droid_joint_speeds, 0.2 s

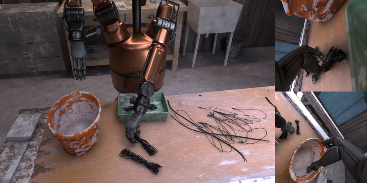R joints 8 19 -6 110 -28 12 5, 517 -292 296, 0 0 -100, 100 0 0, 81, tips 13 -10 103, 18 89 104, 3 90 105, -11 90 102. L joints -17 90 -3 54 -71 4 28, 638 -109 14, 22 14 -96, -66 75 -4, 29, tips 12 -17 105, 18 -60 106, 4 -57 105, -10 -56 103. Torso joints 198. Camera 1305 -195 720, -82 12 -57, 15 99 0

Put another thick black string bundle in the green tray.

[-0.01, 0.00, -0.01, 0.00, 0.00, 0.00, 0.01, 0.00, 0.000, 0.000, 0.000, 0.000, 0.000, 0.000, 0.000, 0.000, 0.000, 0.000, 0.000, 0.000, -0.01, 0.00, -0.01, 0.01, 0.00, -0.01, 0.01, 0.78, 0.002, -0.014, 0.000, 0.000, 0.016, -0.003, 0.000, 0.015, 0.000, 0.000, 0.017, 0.000, 0.000]
